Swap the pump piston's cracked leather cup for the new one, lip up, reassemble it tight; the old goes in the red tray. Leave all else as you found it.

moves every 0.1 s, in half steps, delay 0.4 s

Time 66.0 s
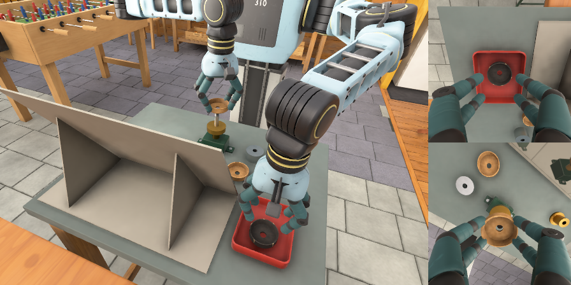C539 R505577387500600501403500477040t519472631i519528631m481528631r481472631e446527435 L529593316500600500407500537048t518532631i519468631m481468631r481532631e581528371

hold
hold
R497498504
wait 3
R499502504
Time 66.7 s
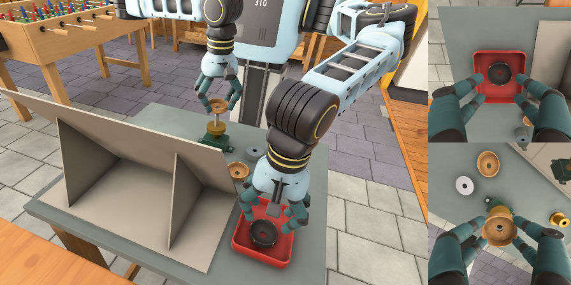C539 R505577387500600501403500477040t519472631i519528631m481528631r481472631e446527435 L529593315500600500407500537048t518532631i519468631m481468631r481532631e581528371

R499506506
R499512506
R499516504
R499520504
R499522504
R499522504
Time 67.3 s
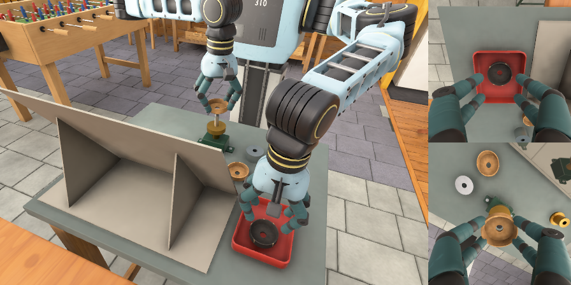C539 R505577388500600500403500477040t519472631i519528631m481528631r481472631e446527435 L529593315500600500407500537048t518532631i519468631m481468631r481532631e581528371

R500522502
R500516502
hold
hold
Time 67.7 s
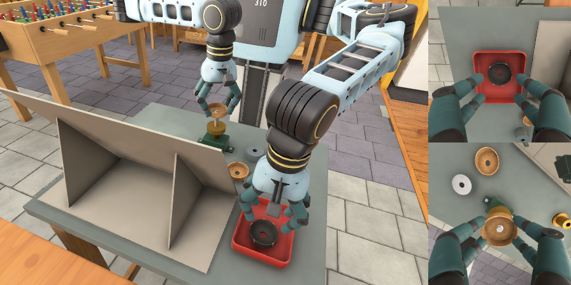C539 R505581388500600501403500477040t519472631i519528631m481528631r481472631e445529435 L529593315500600500407500537048t518532631i519468631m481468631r481532631e581528371

hold
hold
R499516504
R499532504
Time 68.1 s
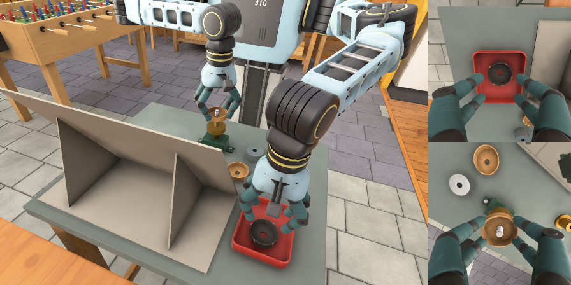C539 R505584388500600501403500477040t519472631i519528631m481528631r481472631e445530435 L529593315500600500407500537048t518532631i519468631m481468631r481532631e581528371

R499540504
R500536502t500509498i500484496m500484496r500516496
R500524502t500503499i500495499m500495499r500505499
R499512504500502500500t500499500i500501500m500501500r500499500 L503498505
Rt500497500i500503500m500503500r500497500 L522498516
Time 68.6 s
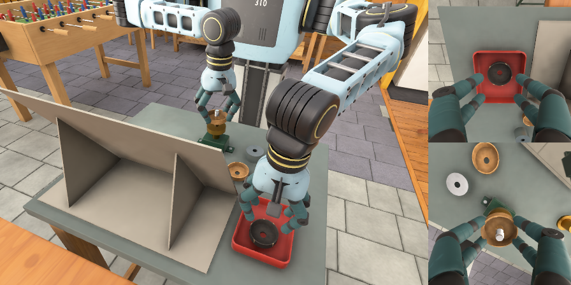C539 R505587388500600501403500477040t519472631i519528631m481528631r481472631e445531435 L529593316500600500407500537048t518532631i519468631m481468631r481532631e581528371

R500500502500500500500t500495500i500505500m500505500r500495500 L540500531e559482501
Rt500493500i500508500m500508500r500493500 L548500564
R500494502t499494500r500493500 L545502596
R499474504t499497500i500504500m500504500r500496500 L527502622
